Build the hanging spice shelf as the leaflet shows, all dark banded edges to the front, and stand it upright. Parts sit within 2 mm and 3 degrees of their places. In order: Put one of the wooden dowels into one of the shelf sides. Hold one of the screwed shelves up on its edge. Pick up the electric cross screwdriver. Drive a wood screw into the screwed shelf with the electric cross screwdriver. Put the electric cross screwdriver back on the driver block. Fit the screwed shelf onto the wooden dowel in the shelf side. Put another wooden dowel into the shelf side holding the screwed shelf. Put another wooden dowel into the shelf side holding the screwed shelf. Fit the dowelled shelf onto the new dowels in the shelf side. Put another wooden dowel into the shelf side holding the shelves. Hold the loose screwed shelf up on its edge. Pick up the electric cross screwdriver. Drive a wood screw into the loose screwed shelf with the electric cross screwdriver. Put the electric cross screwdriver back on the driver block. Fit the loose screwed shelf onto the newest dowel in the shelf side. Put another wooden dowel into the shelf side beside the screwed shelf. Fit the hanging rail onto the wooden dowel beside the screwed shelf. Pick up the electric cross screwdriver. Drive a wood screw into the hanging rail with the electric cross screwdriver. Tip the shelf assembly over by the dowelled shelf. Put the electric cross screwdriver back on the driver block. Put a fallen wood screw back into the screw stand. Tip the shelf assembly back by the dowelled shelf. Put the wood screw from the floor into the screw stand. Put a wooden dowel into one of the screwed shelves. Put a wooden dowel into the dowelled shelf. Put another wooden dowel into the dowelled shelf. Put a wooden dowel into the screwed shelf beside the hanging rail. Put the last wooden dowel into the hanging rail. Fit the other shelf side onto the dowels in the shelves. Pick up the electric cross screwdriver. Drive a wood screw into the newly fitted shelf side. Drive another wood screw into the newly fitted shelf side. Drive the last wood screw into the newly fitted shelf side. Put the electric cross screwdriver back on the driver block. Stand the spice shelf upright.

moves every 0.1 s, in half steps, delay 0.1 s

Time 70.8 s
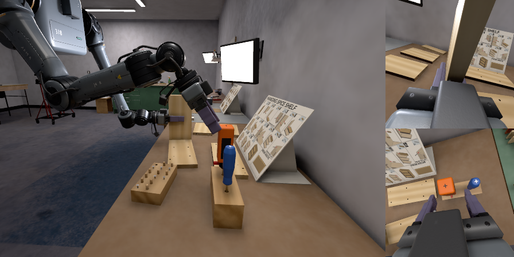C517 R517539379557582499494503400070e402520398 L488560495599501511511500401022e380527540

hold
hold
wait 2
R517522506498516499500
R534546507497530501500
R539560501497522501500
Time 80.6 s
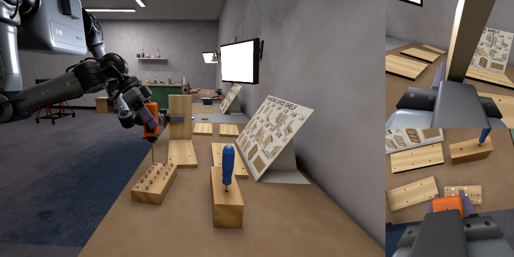C517 R471545401557582498497500400046e355531397 L488560495599501511511500401022e380527540

R499512502
R497512501
hold
hold
hold
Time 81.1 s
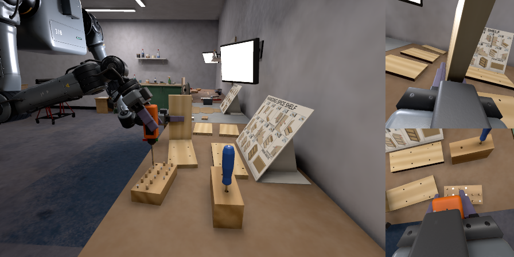C517 R471546401557582498497500400046e355530397 L488560495599502511511500401022e380527540

hold
hold
hold
hold
hold
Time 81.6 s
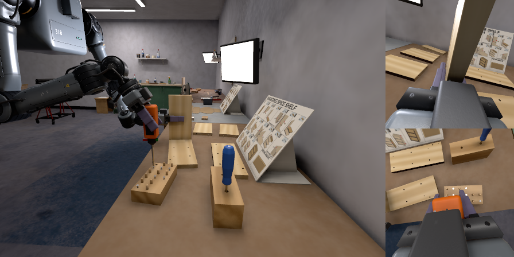C517 R471546401557582498497500400046e354530397 L488560495599502511511500401022e380527540

R500500500
R503490499
R503478499
R502466501
R502458501
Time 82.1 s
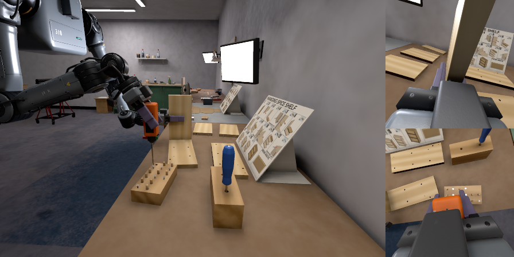C517 R471542401557582498497500400046e356531398 L488560495599501511511500401022e380527540

R500452500
R500450500
R500452500
R501470498
R500490500
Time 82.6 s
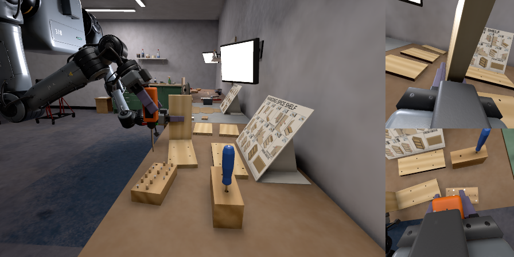C517 R471531401557582498497500400046e362531402 L488560495599501511511500401022e380527540

hold
hold
R500544500
R497580501
R496560500
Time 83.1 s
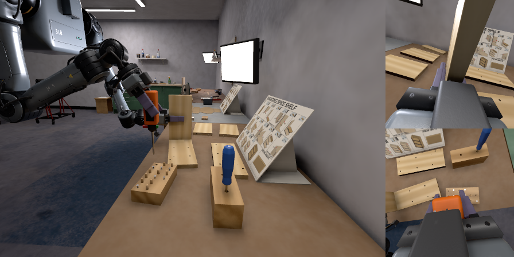C517 R471540401557582498497500400046e357531398 L488560495599501511511500401022e380527540

R498518499
hold
hold
hold
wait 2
R501506498
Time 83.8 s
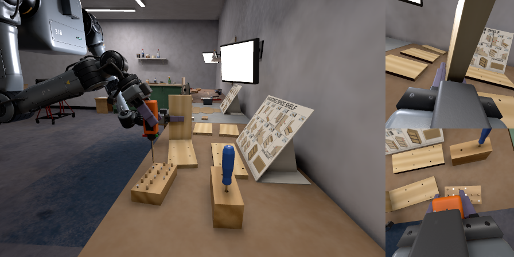C517 R471542401557582498497500400046e356531398 L488560495599501511511500401022e380527540

R501512498
R501512498
R500510500
R498510499
R498508499
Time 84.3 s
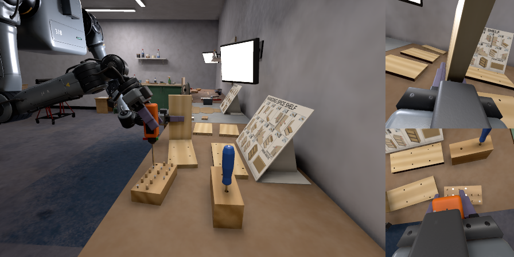C517 R471546401557582498497500400046e355530397 L488560495599501511511500401022e380527540

R497510501
R499510502
hold
hold
hold
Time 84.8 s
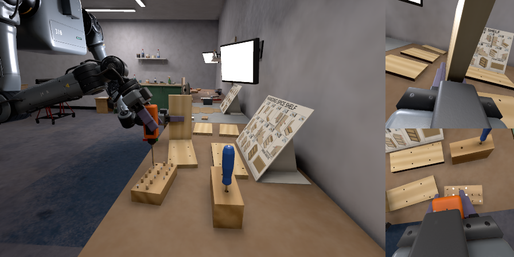C517 R471546401557582498497500400046e354530396 L488560495599502511511500401022e380527540

hold
hold
hold
hold
hold
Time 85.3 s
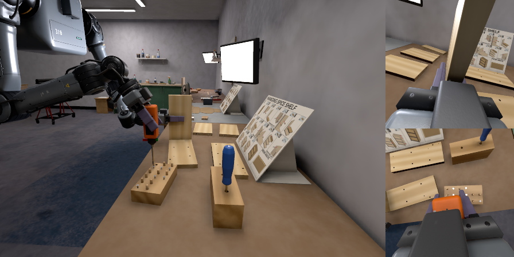C517 R471546401557582498497500400046e354530396 L488560495599501511511500401022e380527540

hold
R499500497
R501492498
R502480501
R503466499
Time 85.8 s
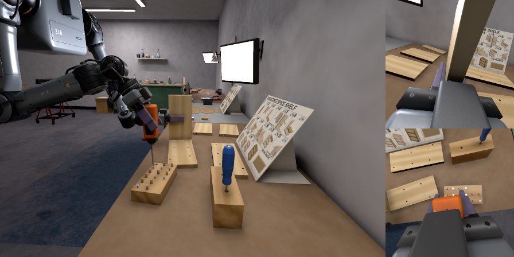C517 R471544401557582498497500400046e355531397 L488560495599501511511500401022e380527540

R501458498
R500452500
R500450500
R500452500
R502470501
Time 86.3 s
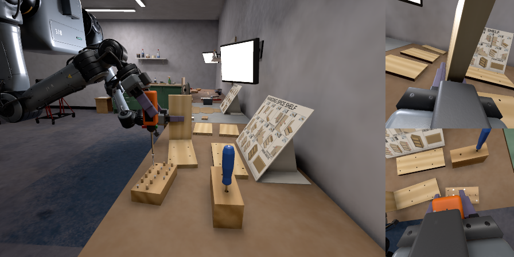C517 R471532401557582498497500400046e361531402 L488560495599501511511500401022e380527540

hold
R500498500
hold
L498498499
L487490499500502500500
L474482499500506500500e493496534
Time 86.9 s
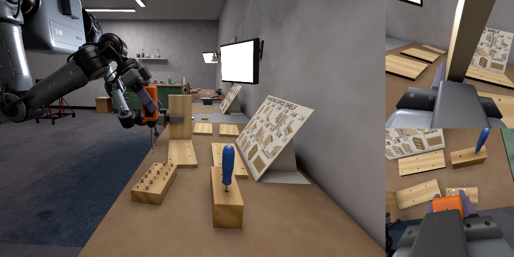C517 R471531401557582498497500400046e362531402 L487559495599502510510500401022e379527541

L466482502500508500500
L467486504497508501500
L463492498496510500500
L461496499495510502500
L458500500495510506500
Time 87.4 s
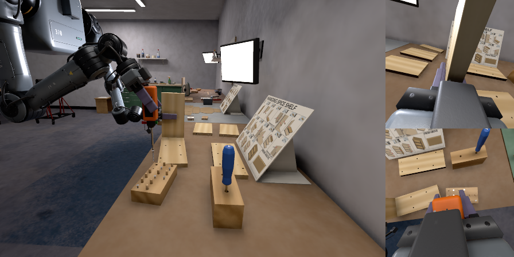C517 R471531401557582498497500400046e362531402 L476558495600505502502501400022e374525552

R499496502 L462502500496512514500
R489488515495490497500 L496506500496508522500
R475482530488480492500 L531506499498502532500e526482525
R467494538485474489500 L547502498503500537500
R463514540484470488500 L546502495505502537500
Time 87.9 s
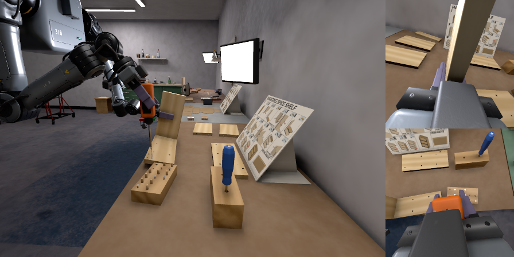C517 R467529406561579499509492401046e355530397 L478559495596528497497498400022e376521561

R463522542485470489500 L541506497504502535500
R463520540485472489500 L539508501504502533500
R469518538487474490500 L536510499505502531500
R472516531488476492500e527442353 L530510497507502528500
R474514536492478494500e559426364 L526510497506502525500
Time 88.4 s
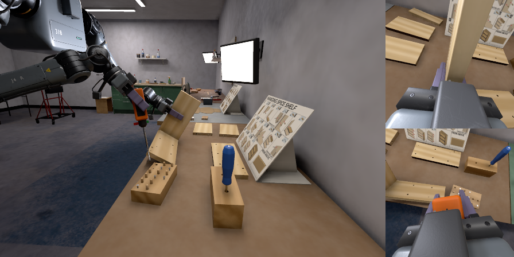C517 R458535417568573506532477408046e351520361 L488560494583555496497498400022e384518561

R473514534492480494500e590410370 L523510502505502522500
R476514524490482493500e594416407 L522512501506502520500
R474516523492484494500e583440450 L520512500504502520500
R476516518492486494500e567466480 L520512500504504520500
R474516523488482492500e547498509 L524516500507504523500
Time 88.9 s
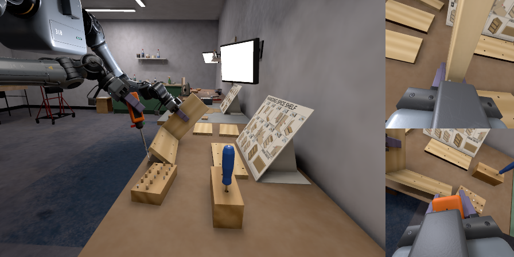C517 R451539425571569512545467417046e374501339 L495563494570571497498498400022e386520554

R463522536485476491500e529522527 L532520502506502529500
R461526541484472488500 L535526501505504536500
R462526544482470487500 L536530499505504536500
R460526548480472486500 L533530500504502533500
R461526550481472484500 L529530500503502530500
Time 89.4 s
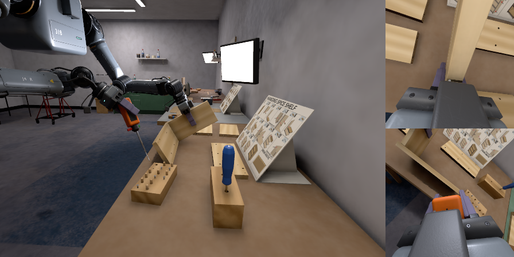C517 R441546436574564520560450438046e375509348 L504570494543590498498499400022e398520532

R463526551481474484500 L524528500501502527500
R468528549479476484500 L520526500502502523500
R478520538484482488500 L512516499502502514500
R488508516 L504506500
hold
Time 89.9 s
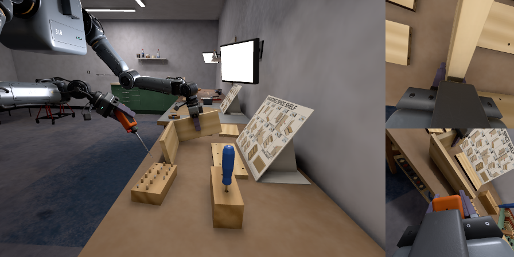C517 R434552447577558525563435457046e372516356 L508576494524597499498500400022e410512523

hold
R498500504499498497500 L503502499500502500500
R490512522491490491500 L509512500500502509500
R480524542482482483500e472528536 L513518500501502516500
R477528553477480478500e466532548 L509512500
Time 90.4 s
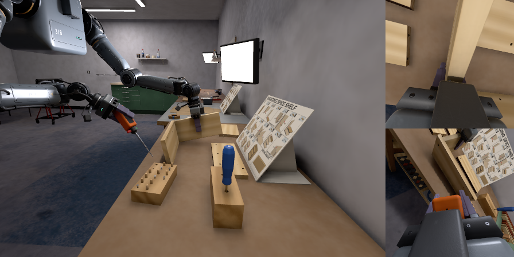C517 R432554451579555527561428467046e369519359 L510578494517599499497500400022e416507520

R477530553477482478500e465530552 L503502499502502501500
R480530552477484478500e463526551
R480530552476484476500
R479530554476484476500
R482530553478484476500
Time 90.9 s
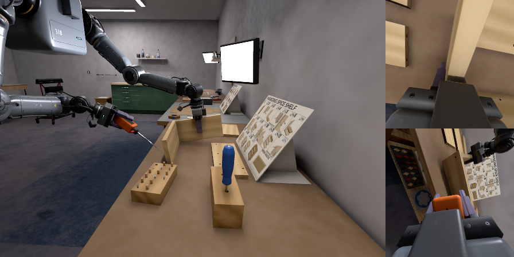C517 R426563466586542529546411494046e362526374 L510578494516599500497500400022e417506520

R482528553478484476500
R482528553476484476500e476514551
R482530553475484477500e475512553
R480532552477484478500
R482530553478484476500
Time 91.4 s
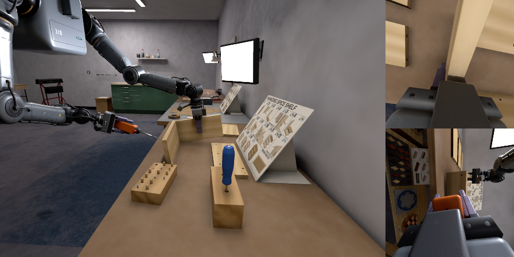C517 R421572481589529534523405520046e358530388 L510578494516599500497500400022e417506520

R481530555476486476500
R478530556476484476500
R481530555478484476500
R492528554478484476500
R505524551477486478500
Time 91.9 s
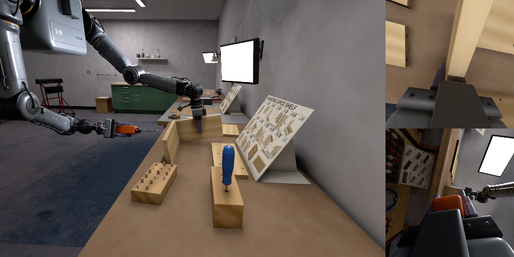C517 R417580496589516543496410542046e358531404 L510578494516599500497500400022e417506520

R533512533483490485500
R554500517491494491500
R541498506
R513498501
hold
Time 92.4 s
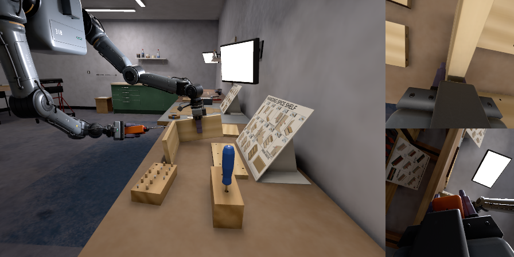C517 R426582501588513546487414550046e363530409 L510579494516599500497500400022e417506520

hold
hold
hold
hold
R504500497498498499500
R507500494499498497500
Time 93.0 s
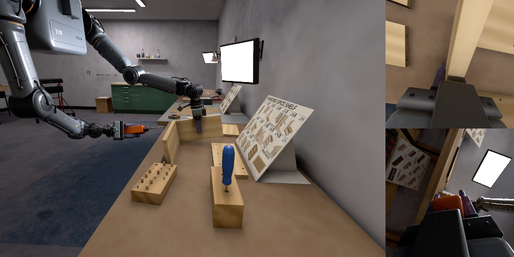C517 R426582501588513546487414550046e364530409 L510579494516599500497500400022e417506520

R510502493499498497500
R508502493499498497500
R509500495
R507498499
R508496502
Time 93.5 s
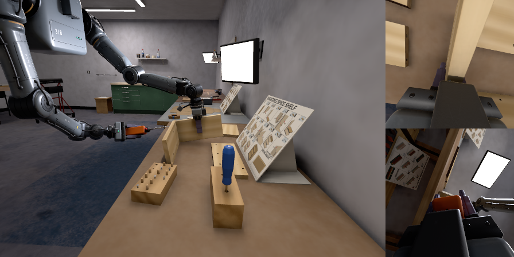C517 R428582500587512547485415550046e365530407 L510579494516599500497500400022e417506520

R509498500
R511498501
R513498501
R513496501
R513496500
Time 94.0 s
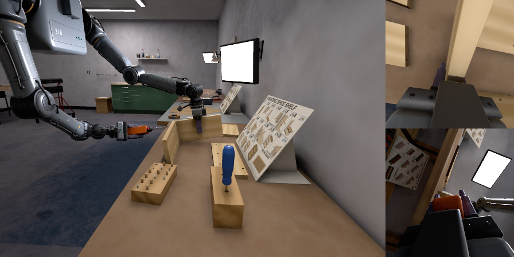C517 R431582500587512547485415550046e367530407 L510579494516599500497500400022e417506520

hold
hold
hold
hold
R504498500 L497500501
R509498500
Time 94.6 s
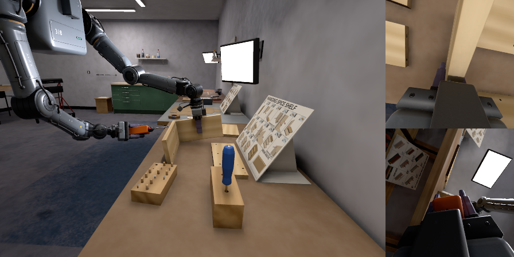C517 R432581500587512547485415550046e368530407 L510579494516599500497500400022e417506520

R511498501 L493502501
R511496501e516500499 L493502501
R517494501e519498498 L490502502
R522494499 L488504501
hold
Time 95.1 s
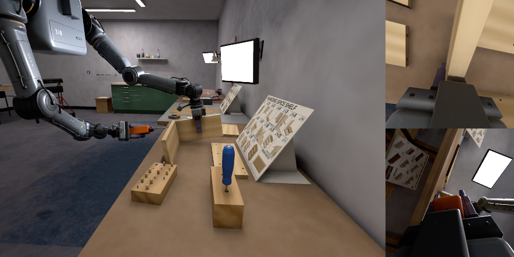C517 R433581500587513548485415550046e369530407 L510578494517599500497500400022e416507520

R525494498 L487506500499500502500
hold
hold
hold
R524494500
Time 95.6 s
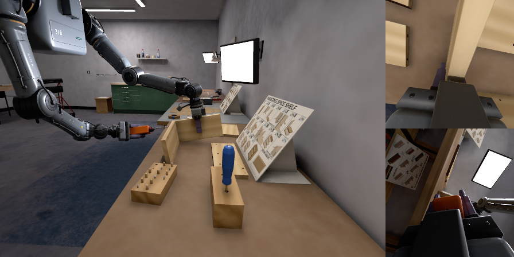C517 R433581500587512547485415550046e369530407 L510578494517599500497500400022e416507520

R524494500
hold
hold
R522494499
R522494499
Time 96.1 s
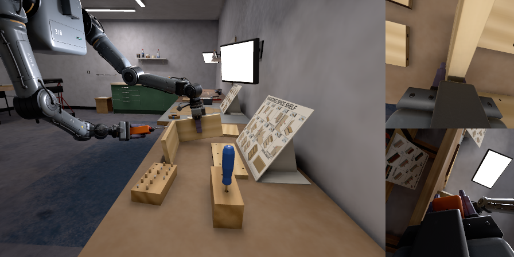C517 R433581500587512547485415551046e369530407 L510578494517599500497500400022e416507520

hold
hold
R522494501
hold
R522494499
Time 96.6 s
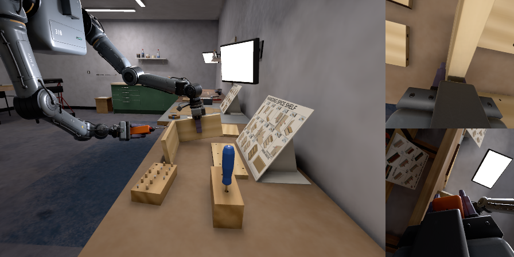C517 R434581500587512547485415551046e369530407 L509578494517599500497500400022e416507520

hold
hold
R522494501
hold
R522494501
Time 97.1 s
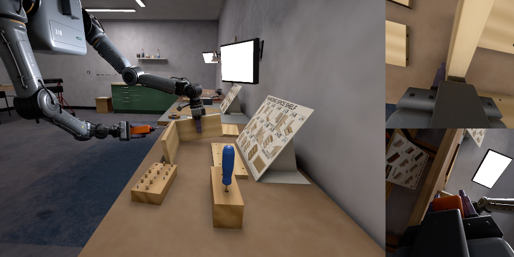C517 R434581500587512547485415551046e370530407 L509578494517599500497500400022e416507520

hold
R522494499
hold
hold
hold
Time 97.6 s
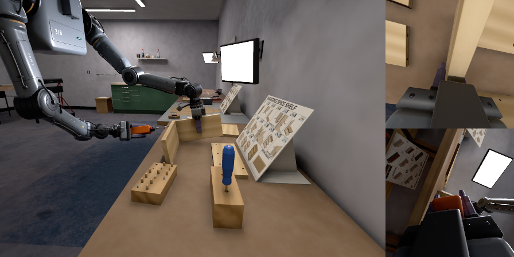C517 R434581500587512547485415551046e370530407 L509578494517599500497500400022e416507520

R522494501
hold
hold
R522494499
hold
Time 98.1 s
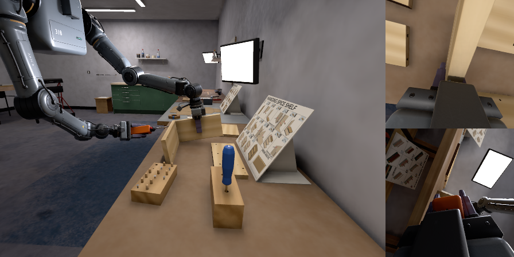C517 R435581500587512547485415551046e370530407 L509578494517599500497500400022e416507520

hold
hold
R522494501
L487506500
R522494501
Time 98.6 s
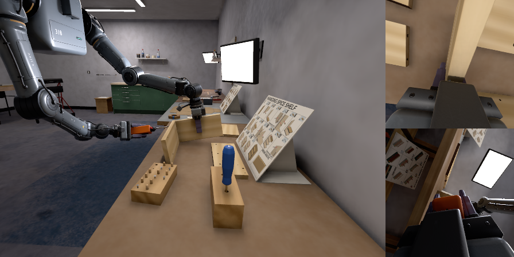C517 R435581500587512547485415551046e370530407 L509578494517599500497500400022e416508520

R522494499
hold
R524494500
hold
hold
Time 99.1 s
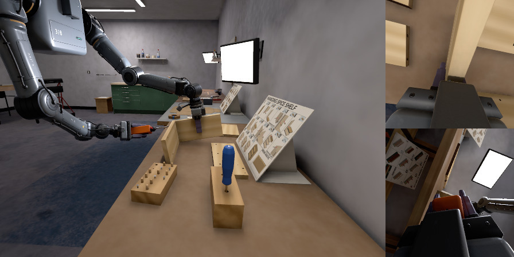C517 R435581500587512547484415551046e370530407 L509578494517599500497500400022e416507520

hold
hold
hold
R529494500 L485506499
R530492501
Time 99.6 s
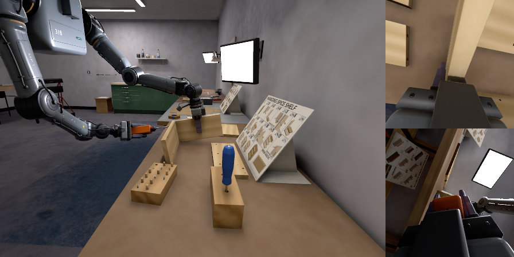C517 R435581500587512547484415551046e370530407 L509578494517599500497500400022e416508520

R533492500
hold
hold
hold
hold
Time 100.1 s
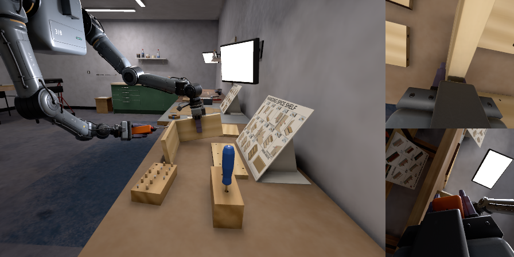C517 R436581500587513547484415551046e371530407 L510578494518598500497500400022e416508520

R531492499 L483508499
hold
hold
hold
hold
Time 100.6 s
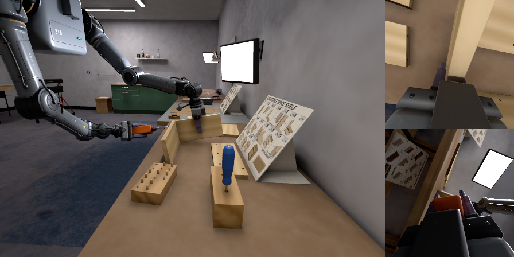C517 R436581500587513547484416551046e371530407 L510578494518598500497501400022e416508520

R530492501
L483508499
hold
R529492498
hold
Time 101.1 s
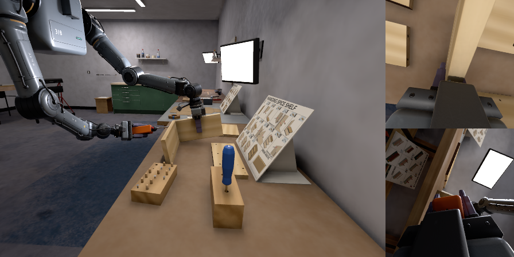C517 R436581500587513547485416551046e371530407 L510578494518598500497501400022e416508520

hold
R530492501
hold
hold
hold
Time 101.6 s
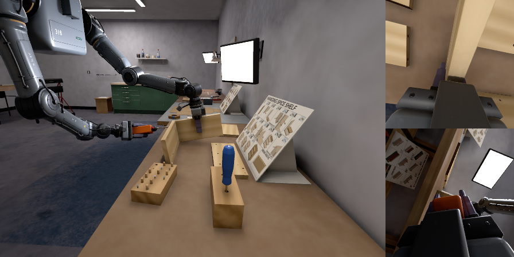C517 R437581500587513547485416551046e371530407 L510578494518598500497501400022e416508520

hold
hold
R529492500 L483508499
hold
R529492498
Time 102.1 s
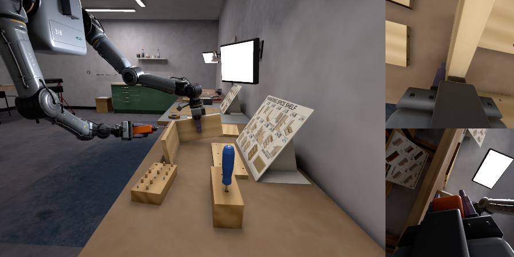C517 R437581500587513547485416551046e371530407 L509578494518598500497501400022e416508520

hold
hold
R530492501
hold
hold
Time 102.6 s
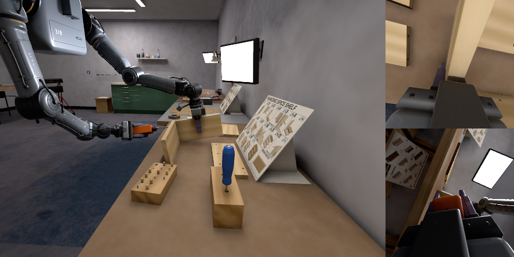C517 R437581500587513547484416551046e371530407 L509578494518598500497501400022e416508520

hold
hold
hold
hold
R530492501
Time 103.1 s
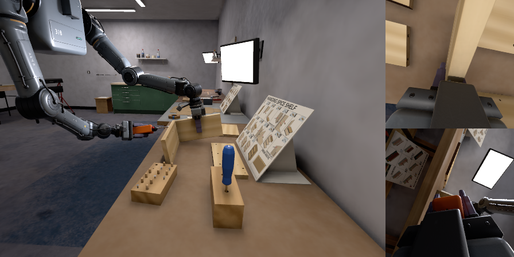C517 R437581500587513547484416551046e371530407 L509578494517598500497500400022e416508520

hold
hold
R529492498
hold
hold
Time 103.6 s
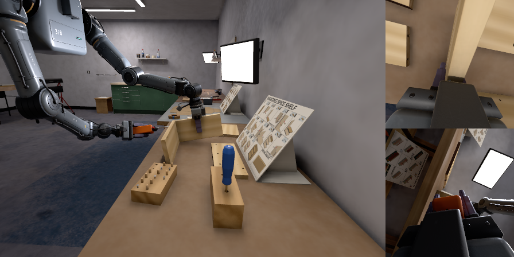C517 R437581500587513547484416551046e372530406 L509578494517598500497500400022e416508520

R530492501
hold
hold
hold
R531492499
